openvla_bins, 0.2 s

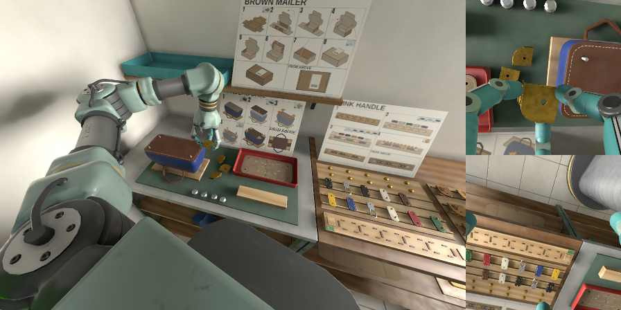R 455 192 213, 0 69 73, -86 -36 35, 142, tips 0 -82 147, 71 41 147, -71 41 147. L -103 -48 618, -13 74 66, -93 13 -33, 42, tips 0 23 147, 28 -16 146, -27 -16 146. Base. Camera 1405, 0 -69 -72

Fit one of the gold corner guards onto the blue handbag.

128 128 128 128 128 128 255 128 128 128 128 128 128 128 128 128 115 115 147 127 115 122 48 128 128 128 128 128 128 128 128 128 128 128 128
